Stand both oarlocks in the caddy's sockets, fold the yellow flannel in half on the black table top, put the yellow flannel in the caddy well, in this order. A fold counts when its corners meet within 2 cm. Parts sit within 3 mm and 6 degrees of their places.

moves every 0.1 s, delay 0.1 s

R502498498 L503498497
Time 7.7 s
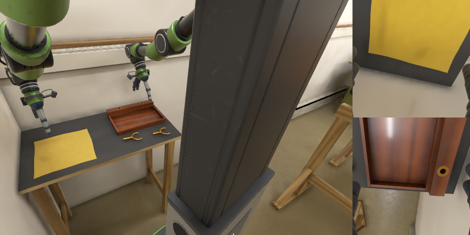C534 R457633504500600500434500575126t500425646i512574647m488574647e495547453 L361633423500600500566500425126t500575645i512426647m488426647e404540378

L503498497
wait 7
R501499498 Lt500499500i500501500m500501500
R497498498501496502500 L504504497501501502500t500491500i500509500m500509500
R491498498503492505500 L505510497501503505500t500488500i500512500m500512500
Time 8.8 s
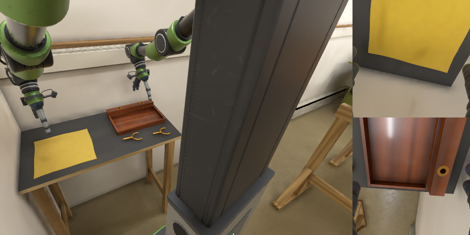C534 R457633504500600500434500575126t500425646i512574647m488574647e495547453 L361633423500600500566500425126t500575645i512426647m488426647e403540379

R485498497504486507500 L507517495501504507500t500489500i500511500m500511500
R481498496505483509500 L508518493502505508500t500489500i500511500m500511500
R479497496506480510500 L510521489502506509500t500489500i500511500m500511500
R479497495506479510500 L512522485502507510500t500489500i500511500m500511500
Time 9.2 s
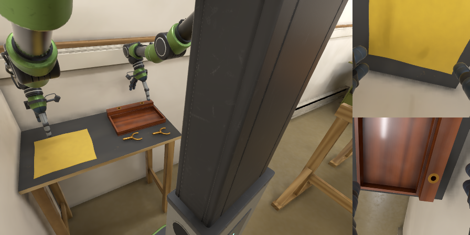C534 R452633504494600503425493566126t500425646i512574647m488574647e495550449 L362638422494600501563505423105t500562646i512440647m488440647e409548375

R479496494506478509500 L514521480502508510500t500489500i500511500m500511500
R480495493506478509500 L515518475502508510500t500489498i500511497m500511497
R480494490506478508500 L516515470501508510500t500489494i500511493m500511493
R481493489506478507500 L517512467501508510500t500488488i500512487m500512487
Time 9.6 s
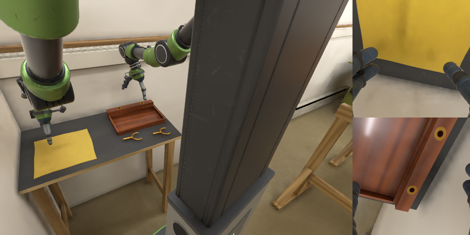C534 R444632503482598507413480545126t500425646i512574647m488574647e496555444 L366645416484599505555513418078t500548646i512453646m488453646e419562365

R482492487506478506500 L518508465500508509500t500488485i500512486m500512486
R483491486507478505500 L518504464500508508500t500489489i500511490m500511490
R485491484507477505500 L518501464499508507500t500489494i500511495m500511495
R486490483507477504500 L518499463499507507500t500490498i500510499m500510499
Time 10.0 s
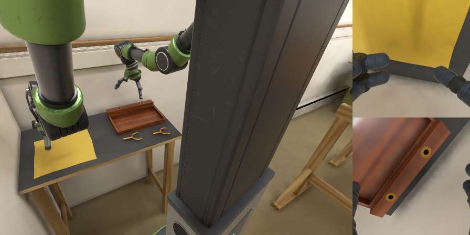C534 R438630500473596508406472520126t500425646i512574647m488574647e497560438 L370648405474596508546520413047t500533631i512469632m488469632e432574351

R488490481506477503500 L517496463499507506500t500494500i500505500m500505500
R488489480506477502500 L517494464498506505500t500495500i500505500m500505500
R490489478506477502500 L517492464498506505500t500498499i500502499m500502499
R491489477507477501500 L517491464498506505500t500494497i500505498m500505498
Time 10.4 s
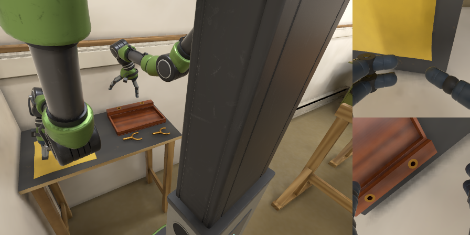C534 R432626494467594507406468492126t500425646i512574647m488574647e499564431 L375648393468594510537522410030t500524630i512477631m488477631e443579338

R493488476507477500500 L517490464498506505500t500498499i500501499m500501499
R494487474507477500500 L517489465497505504500t500495498i500503499m500503499
R496488473507477499500 L517488465497505504500t500501501i500499501m500499501
R496488471507478498500 L516487466496505503500
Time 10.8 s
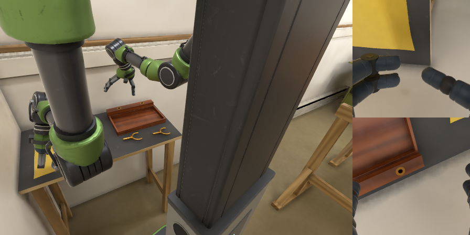C534 R429622487466594505412469465126t500425646i512574647m488574647e501569424 L380645381464593510529522407022t500520628i512480629m488480629e452582327

R498488470507478497500 L516486466497505503500t500503502
R499487468507478496500 L516485467496505503500
R501487466507477496500 L517484467496504503500t500501501
R502488464507478495500 L517483468496504502500
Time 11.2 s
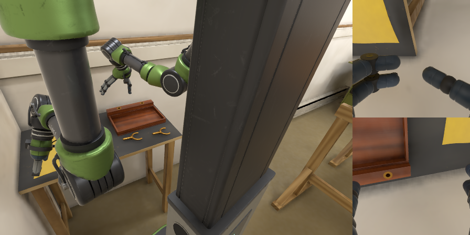C534 R428619477467594504423476441126t500425646i512574647m488574647e504572417 L385640370461592509523519405025t500521629i512480630m488480630e461582317

R504488462508478494500 L517482468496504502500
R505489460508478493500 L517482469496504502500
R507490456507479492500 L517482470496504502500
R508491453507479491500 L516482471496504502500
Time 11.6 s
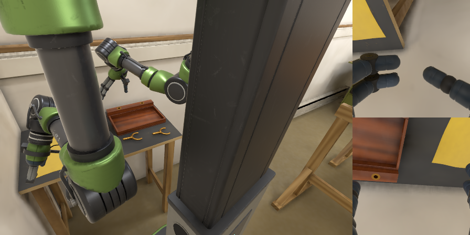C534 R428615465473596505440487421126t500425646i512574647m488574647e508575410 L390634359460591507518516403025t500522630i512480630m488480630e469581309

R509493448506480490500 L514483474496503502500
R510496445506481489500 L512485477496503501500
R509498449504485490500 L511488481497502501500
R508501458503489491500 L509490484497502501500
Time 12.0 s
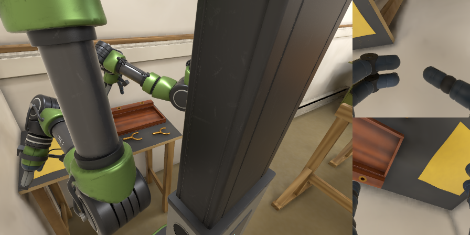C534 R430612448483598507459499409126t500425646i512574647m488574647e512578403 L394629350458591505513512402025t500522630i512480630m488480630e476578303

R506501474 L507493490
hold
R502500496500499499500
hold
